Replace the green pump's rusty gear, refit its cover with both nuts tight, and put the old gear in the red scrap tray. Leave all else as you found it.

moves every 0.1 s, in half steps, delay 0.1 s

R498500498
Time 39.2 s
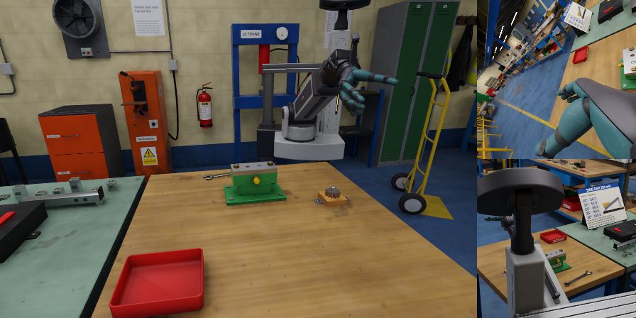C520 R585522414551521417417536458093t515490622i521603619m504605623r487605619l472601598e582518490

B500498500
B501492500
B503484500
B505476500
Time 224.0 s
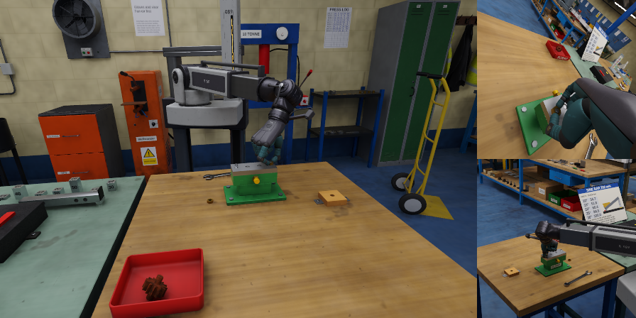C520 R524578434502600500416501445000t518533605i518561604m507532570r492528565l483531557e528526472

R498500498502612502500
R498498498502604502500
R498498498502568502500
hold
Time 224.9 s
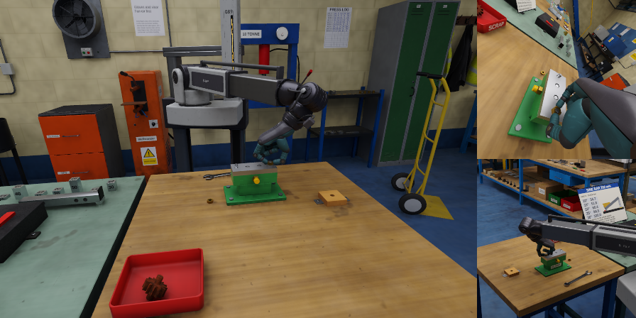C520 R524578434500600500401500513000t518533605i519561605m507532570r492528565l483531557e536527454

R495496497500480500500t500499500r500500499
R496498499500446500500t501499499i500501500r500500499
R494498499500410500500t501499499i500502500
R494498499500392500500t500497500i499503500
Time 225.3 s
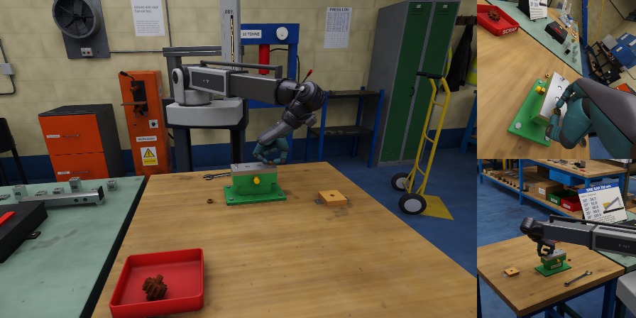C520 R524577433500600500401500484001t518531605i518562605m507532570r492529565l483531557e533526464

R496498499500390500500
R497500497500390498500t499498499
R497500497500388498500
R498500498498388498500t500501499m500501508r500500504l500500506
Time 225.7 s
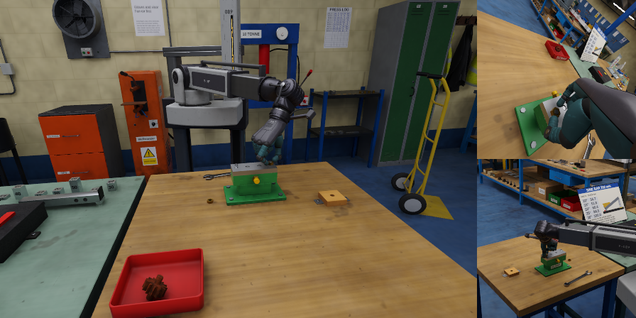C520 R523577433500600501445501417006t518528605i518565605m507532570r492529565l483531557e517526478

R498500498498388498500m500501511r500499506l500500505
R498500498498388498500m499503512r499502508l499501509
R499500496498390498500m499502506r499502506l500500505
R499500496500388498500m499503505r500501504l500500503
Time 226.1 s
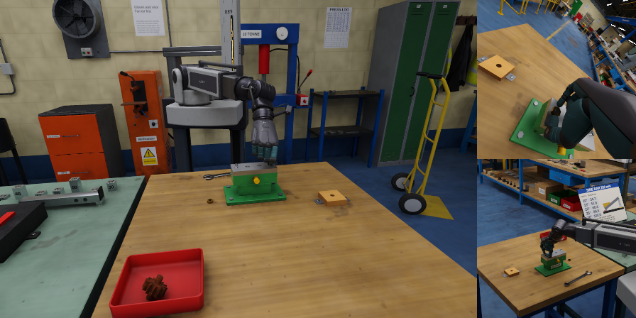C520 R523577433499600501523501403006t518529604i518565605m507534581r492529573l482531564e499526479

R499500496501388496500m500501503r500501503l500501502
R501498496501390496500m500501503r500501503l500501502
R501498496501390496500m500501502l500501505
R501498496503388497500m500501502
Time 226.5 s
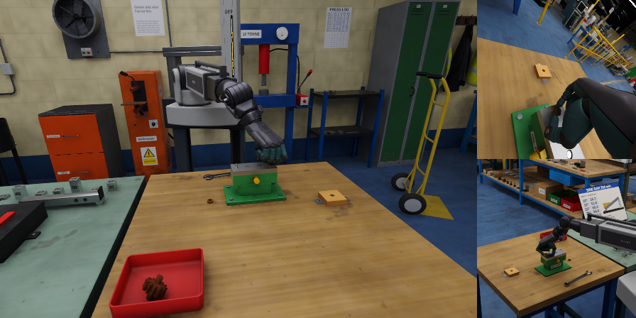C520 R524577432499600500587501450006t518529604i518565605m506536585r491531577l482532567e488526464

R500500498503386497500
R502500498502388498500
R500500498502388498500m500500501
R500500500504388499500
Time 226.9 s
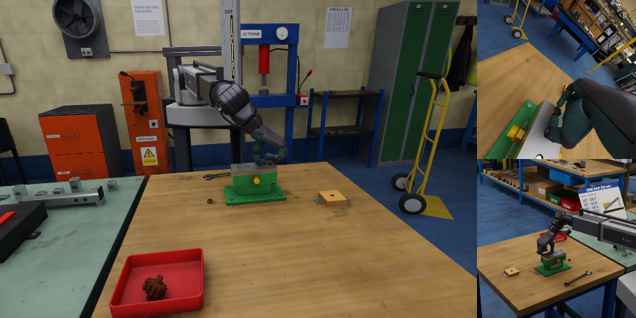C520 R524577432499600499595501530007t518529604i518565605m506536586r491531578l482532570e492526442

R500500502504394499500
R500500500502434498500
R500498498502476500500
R498498500
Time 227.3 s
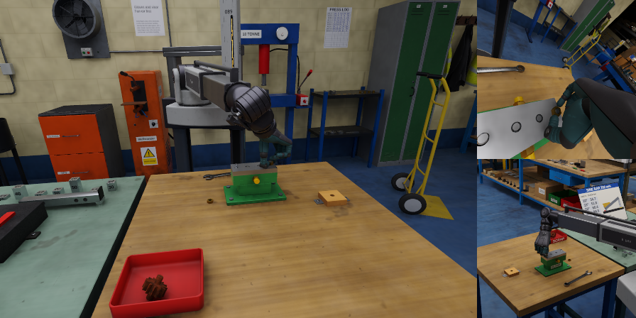C520 R525578432501600499562500579007t518529604i518565605m506536587r491531578l482532570e501527432

hold
Rt499502500i500499500
Rt500505500i501495499
Rt500505500
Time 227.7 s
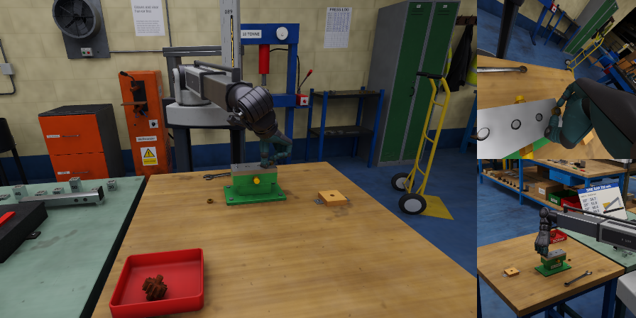C520 R525577433500600500561500579004t518531604i518564605m506536587r491531578l482532570e501527432

R498500500i501495499
R498500500500502500500t500499500i500499500
Rt500501498i500498499m500499499r500500498l500500499
R498500500500504500500t501504497i501495497m500498496r500499496l501499497
